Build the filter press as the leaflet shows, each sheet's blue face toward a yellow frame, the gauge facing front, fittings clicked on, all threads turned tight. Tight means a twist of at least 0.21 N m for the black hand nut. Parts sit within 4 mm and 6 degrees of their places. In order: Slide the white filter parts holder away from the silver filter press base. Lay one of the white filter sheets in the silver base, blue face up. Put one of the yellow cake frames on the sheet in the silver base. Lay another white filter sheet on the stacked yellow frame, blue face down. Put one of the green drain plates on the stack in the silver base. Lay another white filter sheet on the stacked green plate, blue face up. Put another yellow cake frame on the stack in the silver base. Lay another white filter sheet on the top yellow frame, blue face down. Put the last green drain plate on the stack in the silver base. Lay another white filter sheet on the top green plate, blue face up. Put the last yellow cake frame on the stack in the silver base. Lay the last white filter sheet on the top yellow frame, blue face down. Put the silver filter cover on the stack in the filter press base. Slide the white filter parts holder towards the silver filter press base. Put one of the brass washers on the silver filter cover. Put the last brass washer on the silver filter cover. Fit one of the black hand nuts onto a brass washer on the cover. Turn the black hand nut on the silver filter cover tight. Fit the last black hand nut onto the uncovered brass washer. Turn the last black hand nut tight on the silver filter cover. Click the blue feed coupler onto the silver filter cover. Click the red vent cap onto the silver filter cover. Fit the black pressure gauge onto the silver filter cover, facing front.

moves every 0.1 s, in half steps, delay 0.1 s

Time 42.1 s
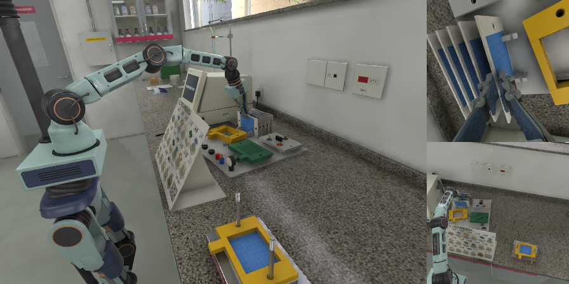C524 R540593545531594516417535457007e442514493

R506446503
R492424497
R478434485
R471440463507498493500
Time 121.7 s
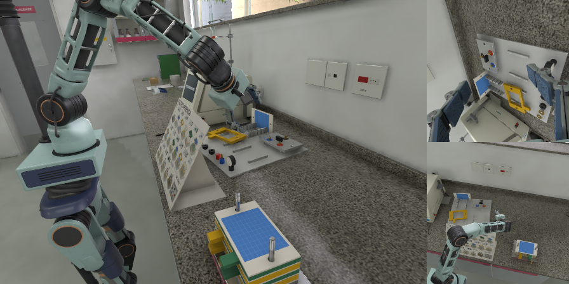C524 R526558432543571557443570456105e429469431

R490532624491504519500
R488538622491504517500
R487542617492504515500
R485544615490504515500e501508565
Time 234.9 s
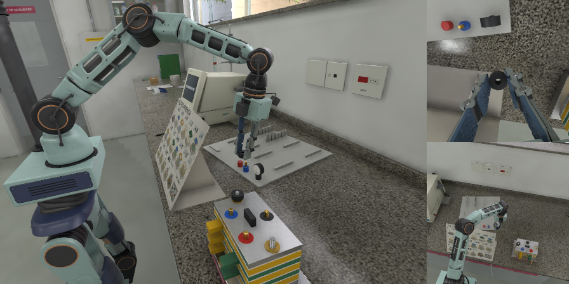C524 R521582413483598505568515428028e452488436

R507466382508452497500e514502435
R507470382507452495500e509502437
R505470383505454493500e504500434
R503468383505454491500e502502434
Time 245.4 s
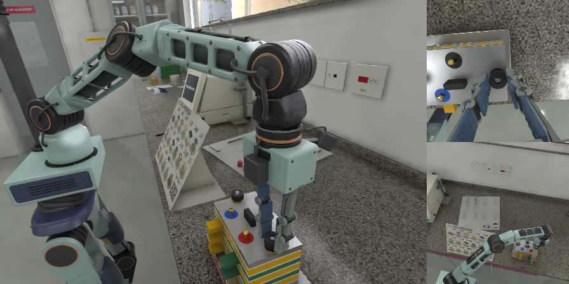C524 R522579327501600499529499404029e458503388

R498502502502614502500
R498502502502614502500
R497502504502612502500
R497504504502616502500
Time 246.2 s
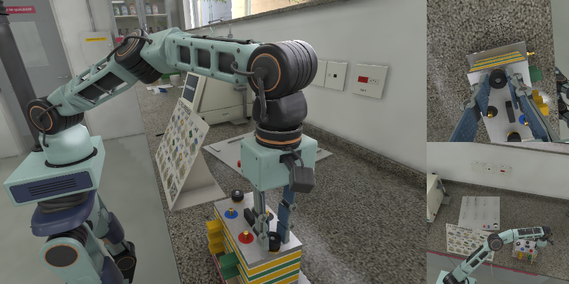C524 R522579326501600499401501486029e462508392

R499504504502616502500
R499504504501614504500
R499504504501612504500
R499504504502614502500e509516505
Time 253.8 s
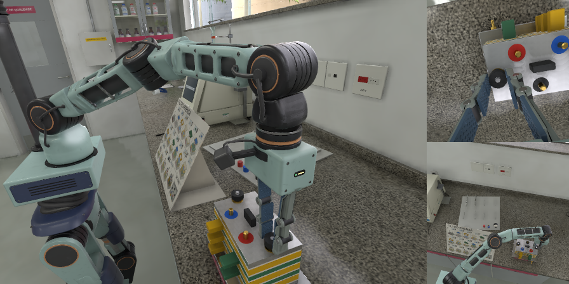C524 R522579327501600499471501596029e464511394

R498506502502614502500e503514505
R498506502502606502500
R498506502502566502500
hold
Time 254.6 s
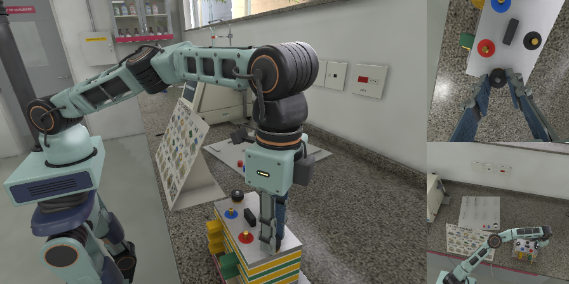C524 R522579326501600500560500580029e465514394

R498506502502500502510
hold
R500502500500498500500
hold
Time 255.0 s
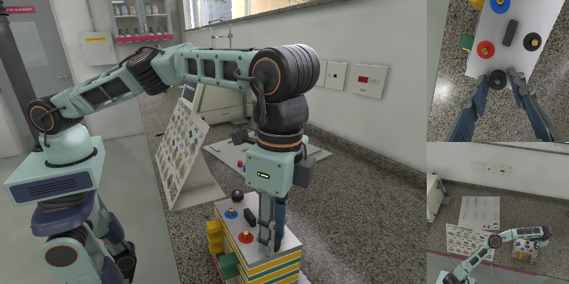C524 R522580327500600500560500580039e465514394

R500498498500492500500
R500500498500452500500
R500502498500408498500
R500500500500390498500e498494500
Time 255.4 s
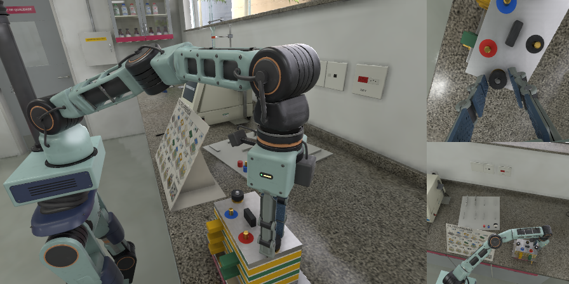C524 R522580327500600500538500593039e464513393

R500498500500388498500
R502498500502384498500
R500498500500386500500
R498500500500386500500e498494500
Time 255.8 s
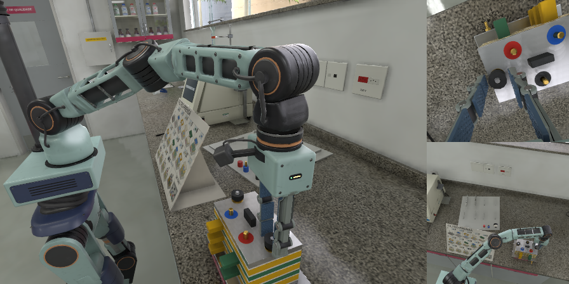C524 R522580326500600500455500589039e463511392

R500500502502384498500
R500500500502384498500
R500500498500386498500
R500500500500386498500
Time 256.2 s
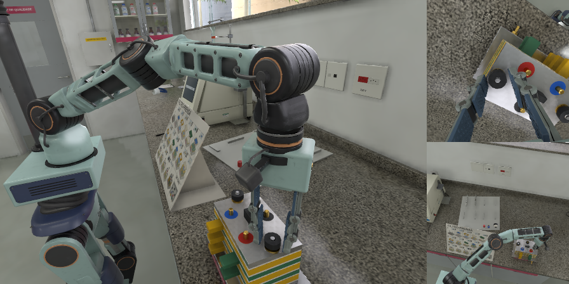C524 R522580327500600500406500533039e462510391

R500500502500388498500e498492498
R500498500500388498500
R500500500500384500500
R500500500500388500500
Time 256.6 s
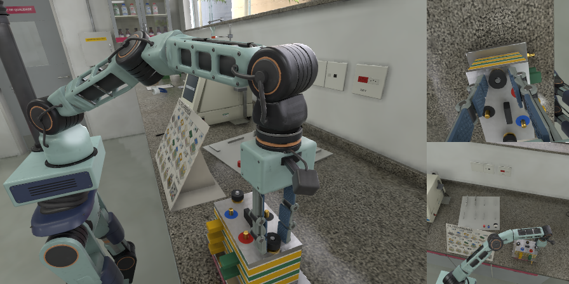C524 R522580327500600500414500450039e461507391

R500500498500388498500
R500498500502384498500e495496493
R500500500500386500500
R502502500500388500500
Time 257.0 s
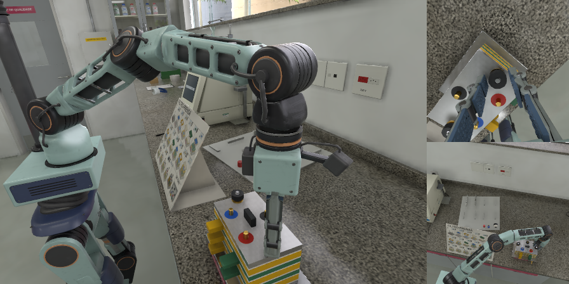C524 R521580327500600500483500402039e460505389

R500498500500386498500
R498498500500386498500
R500498500500386500500
R502500500500386500500
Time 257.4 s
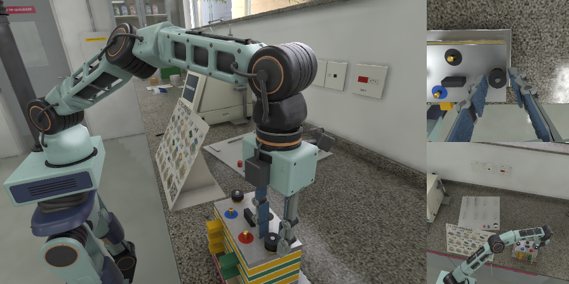C524 R521580327500600500572500430039e457503386

R502500500500388498500e497494493
R498500500500386498500
R500500500500394500481
R500500498500436500500
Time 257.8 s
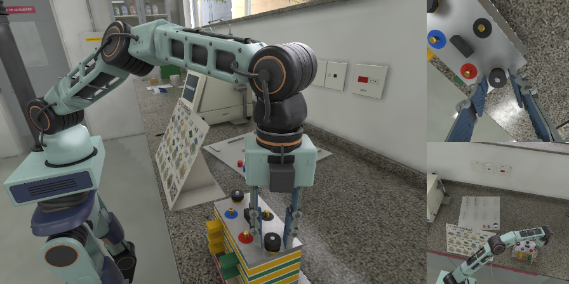C524 R522580327500600500600500499039e456502385

R500500500500478500500
hold
hold
hold
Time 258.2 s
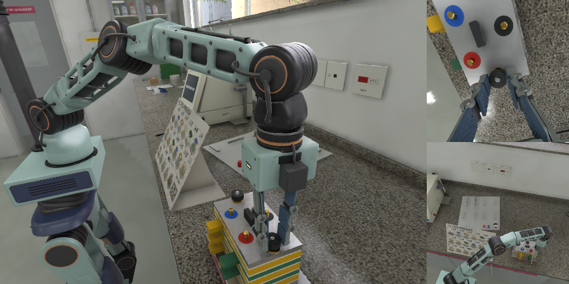C524 R522580327500600500596500528029e456502384

R500500500500508500500
R500500500500548500500
R500500500500592500500
R500500500500612500500
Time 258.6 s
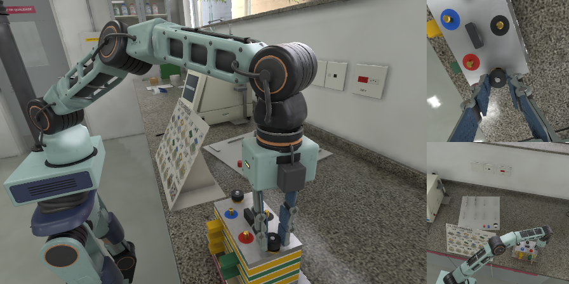C524 R522580327500600500600500503028e456502385

R500500500500612502500
R500500500500612502500e512512512
R502500500500614502500
R502500500500612502500
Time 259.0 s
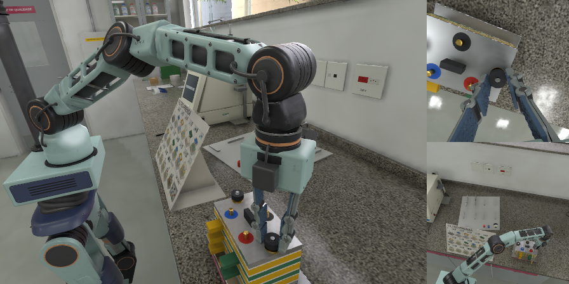C524 R521580326501600500574500433028e458503387

R502502500500616502500
R502502500500614502500
R502502500500614502500e511516508
R502502500500612502500
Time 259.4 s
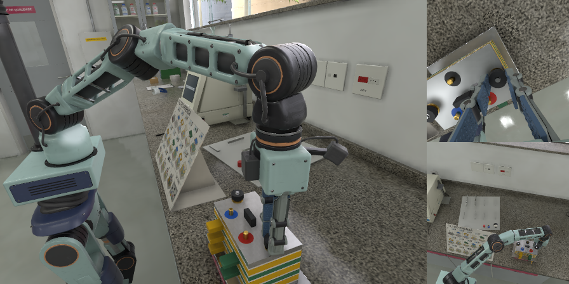C524 R521580327500600500486500401028e460505389

R502502500500612502500
R502502500500612502500
R500502500498614502500
R500502500498614502500e510514512
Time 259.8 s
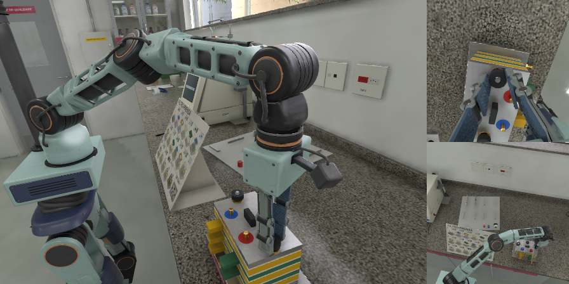C524 R521580327500600500423500437028e461507390

R500502500498614502500
R500502500499614504500
R500502500499616504500
R500504500499614504500
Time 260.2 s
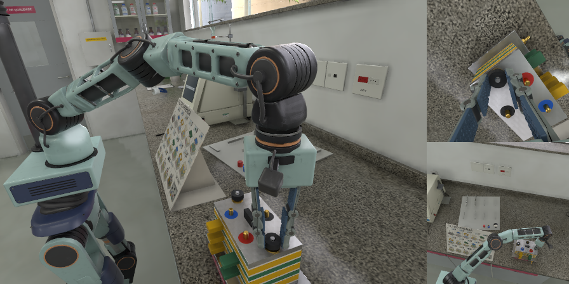C524 R522580327501600500402501518028e462509392

R498504500499612504500
R498504500499614504500e510518503
R498504500501616504500
R498504500501614504500
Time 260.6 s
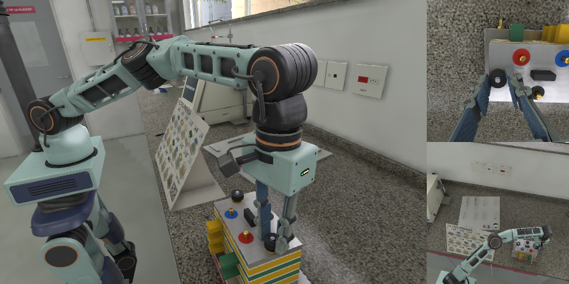C524 R522580327501600499461501592028e464512393

R498504500502614502500
R498504502500614502500
R498504502500604502500e508514503
R498504502502566502500
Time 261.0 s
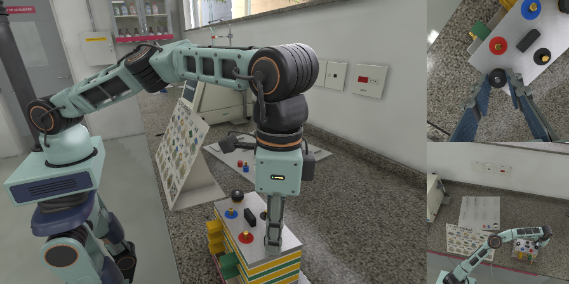C524 R522580326501600499534500594028e464513394

hold
hold
hold
R498504502502500502511
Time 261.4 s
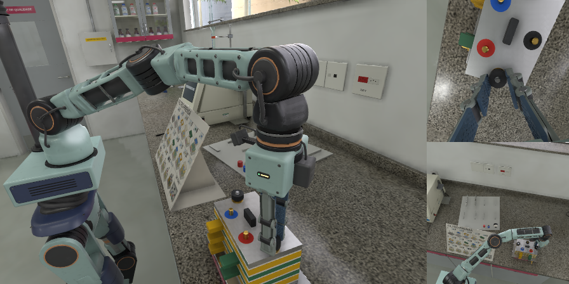C524 R522580326501600500560500580028e465514394

hold
hold
R500500498
R500500498500474500500
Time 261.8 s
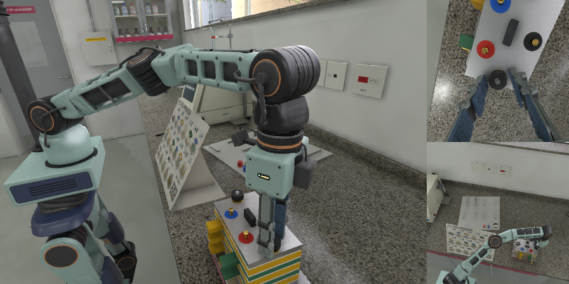C524 R522580327500600500560500580040e465514393

R500500500500428498500
R500498500500396498500
R500498500500386498500e498494500
R502500500500386498500
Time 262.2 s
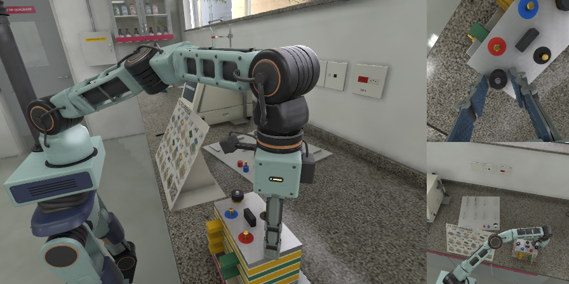C524 R522580326500600500518500598040e464513393

R502500502500386498500
R500498500500384498500
R498500500500386500500
R500500500500388500500e499494494
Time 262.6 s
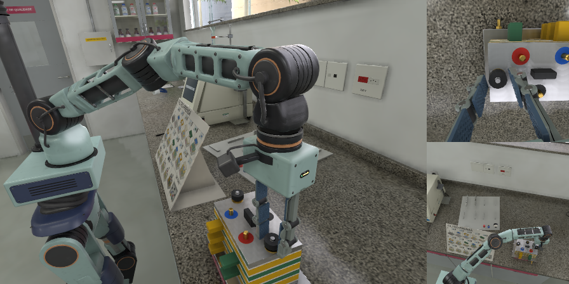C524 R522580327500600500436500577040e463511392

R500498500502386498500
R500500498502386498500
R500500498500388498500
R502500500500386500500e496496497
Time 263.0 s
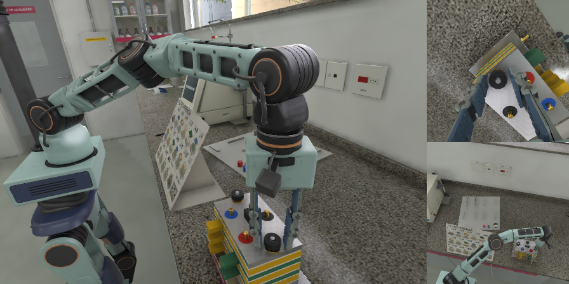C524 R522580326500600500400500491040e461508390

R500498502500386500500
R500500500500386498500
R500500500500386498500
R500500500500388500500e495496493
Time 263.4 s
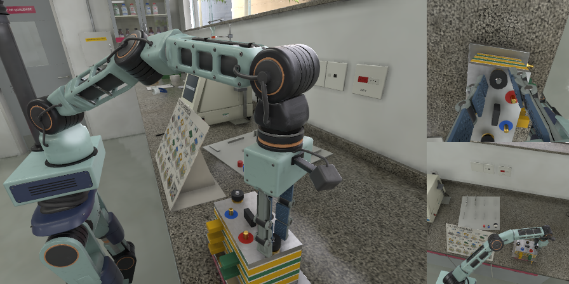C524 R522580326500600500443500418040e460506389

R500498500500388500500
R500500500502384498500
R500500500502386498500
R500500498500388500500e495496495
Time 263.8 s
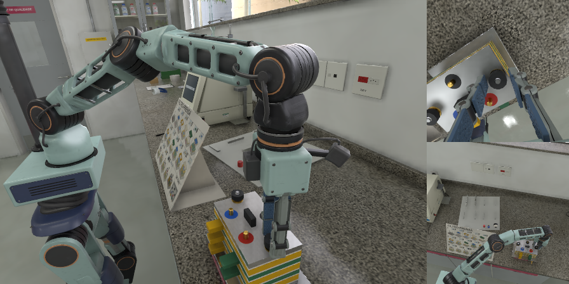C524 R522580327500600500515500401040e459505388

R500498500500388500500
R500500500500388498500
R500500498500388498500
R500500500500388498500
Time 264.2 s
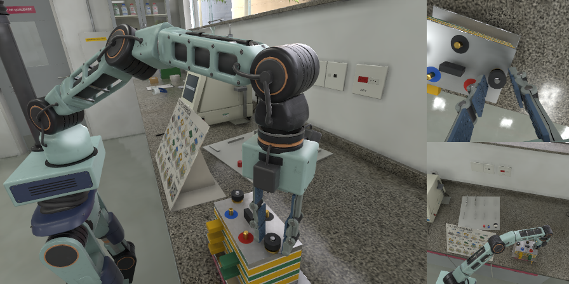C524 R522580326500600500585500448040e457504386

R500498500500388498500e493494493
R500498500500412500481
R500500500500458500500
hold
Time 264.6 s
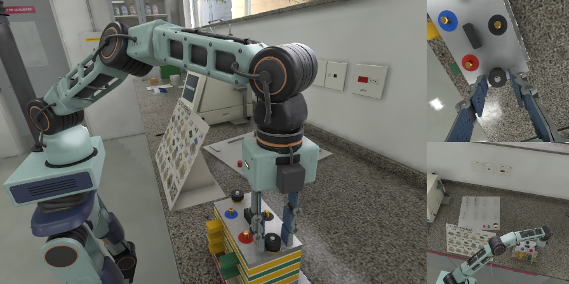C524 R522580326500600500597500523040e456503384

hold
hold
hold
hold
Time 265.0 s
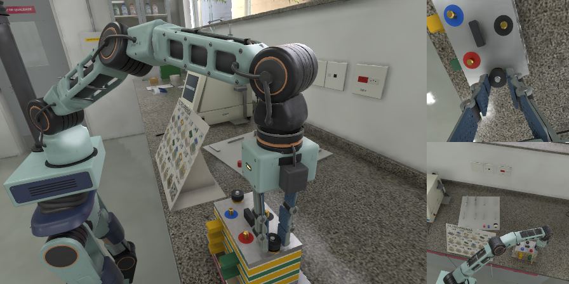C524 R522580326500600500596500528029e456502384

hold
R500500500500526500500
R500500500500572500500
R500500500500604502500
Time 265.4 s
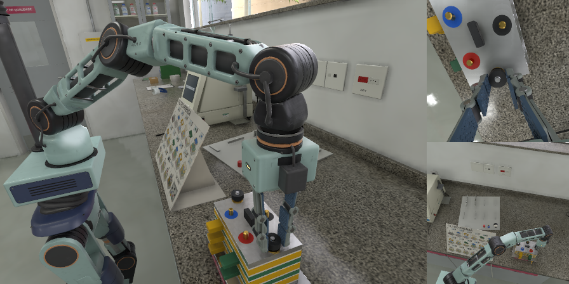C524 R522580326500600500599500513029e456503384

R502500500500614502500
R502500500500614502500
R502500500500614502500e514512514
R504500501500614502500
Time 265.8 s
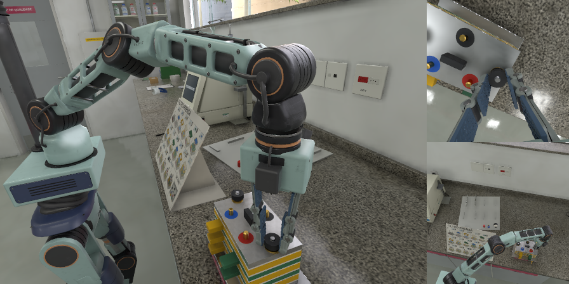C524 R521580326501600500575500433029e458503387

R504502501499614504500
R504502501500612502500
R504502499500612500500
R504502499500614500500
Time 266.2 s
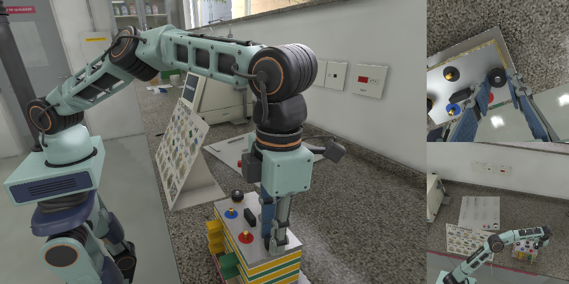C524 R521580327500600500508500400029e459505389

R504502499500614502500
R504502499500612502500e509518507
R502502498498616502500
R502502498498614502500
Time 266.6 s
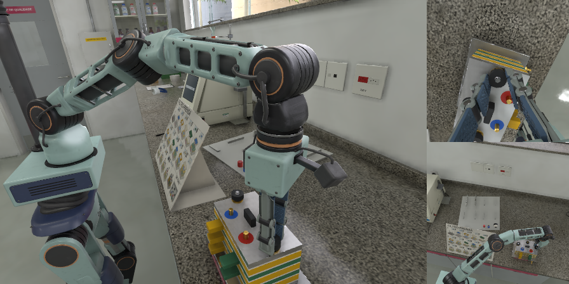C524 R521580327500600501423500436029e461508390

R503502496498616502500
R503502496498614502500
R501502496497616504500e507514509
R500502498497616504500
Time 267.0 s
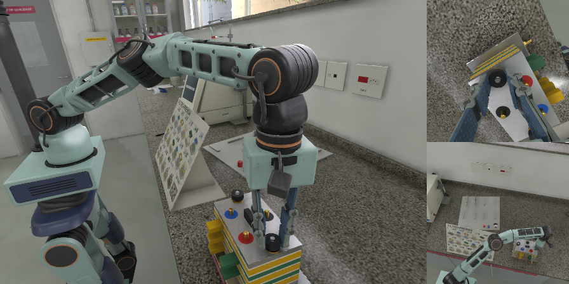C524 R522580327501600501400501507029e462509391

R500502498497616504500
R500502498500616502500
R498504498500618502500e508516503
R498504498500618502500
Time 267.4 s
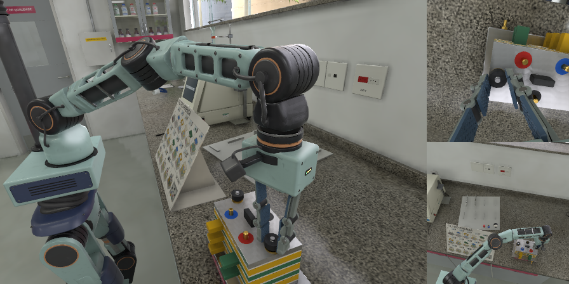C524 R522580327501600500449500586029e464512393

R500504500500618502500
R500502500500618502500
R500502500500618502500
R500502500500594502500e506514503
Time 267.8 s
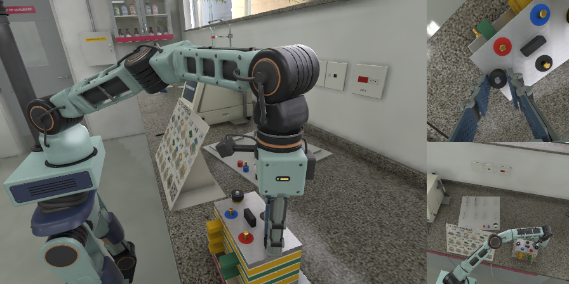C524 R522580326500600500532500595030e464513393

R500502500500546502500
R500502500500514500500
hold
hold
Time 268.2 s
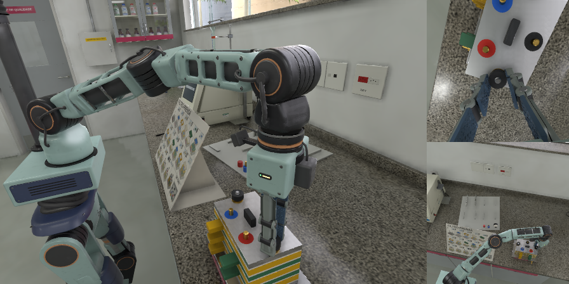C524 R522580326500600500559500581029e465515394

R500502500500502500513
hold
hold
hold
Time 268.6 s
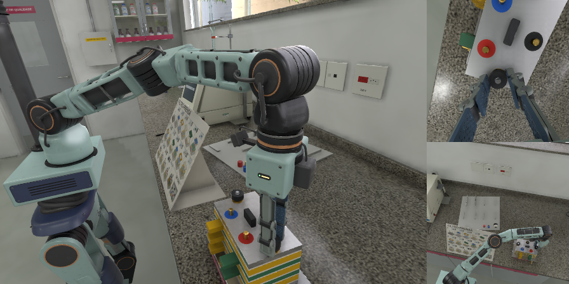C524 R522580326500600500560500580041e465515394

hold
hold
R500484500
R500458502500496500500
R498446512498478502500
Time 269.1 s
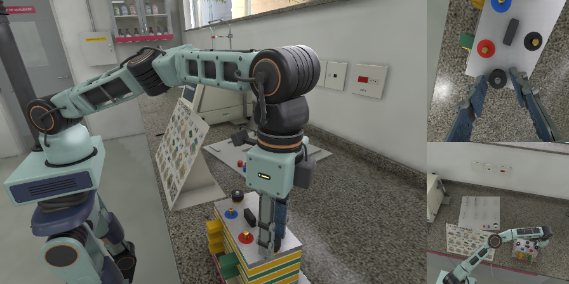C524 R522579327500600500560500580042e465514394

R498456528496454501500
R502472557493432503500
R505486588495416505500
R508500612497412506500e500468611
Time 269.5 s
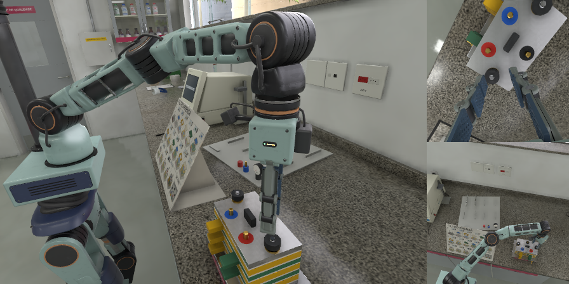C524 R522569335499600496523504597042e464505407

R506512622499418506500
R508520626501422508494
R508522624503424508500
R506524624505424507500
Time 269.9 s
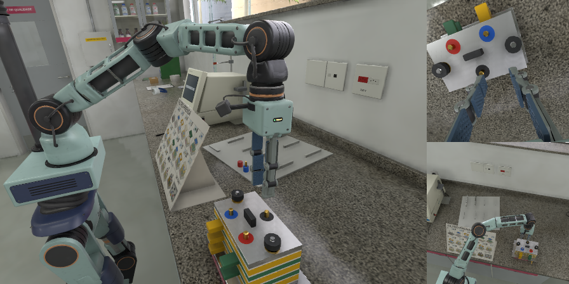C524 R523572359498600494468505595042e462500425

R506524624505422505500e477482573
R506528624505420505500
R506530622505420505500
R504532624505420505500
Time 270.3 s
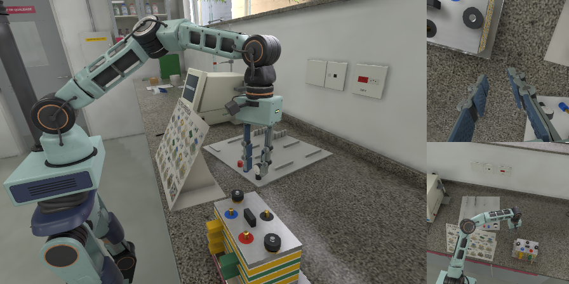C524 R524577386497600495420501561036e457495442

R504530624506422503500
R504530622506424501500e475494545
R504532622508424501500e478498541
R504534622508420501500
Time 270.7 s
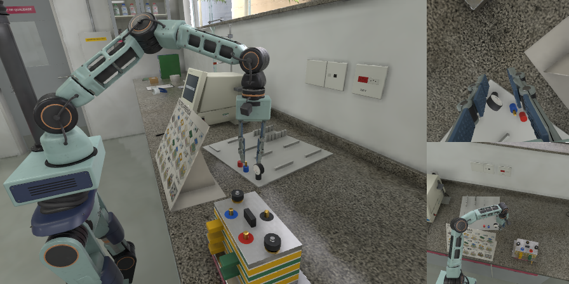C524 R526586417497600496400497496036e449493455

R505538616506414499500
R507544606506412499500
R505548578504416499500
R506546553505426497500
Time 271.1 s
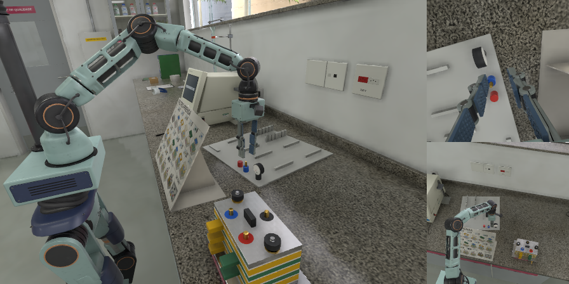C524 R526593439498600498418497443036e447493459

R504534529505448497500
R502522514504468499500e504508501
R501510506502486500500
hold
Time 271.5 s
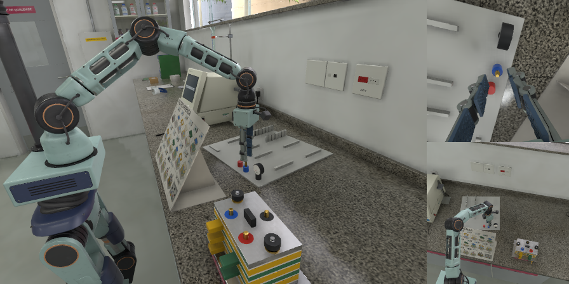C524 R527601448500600500449500414036e448495459

hold
hold
hold
R498522500
R498540500
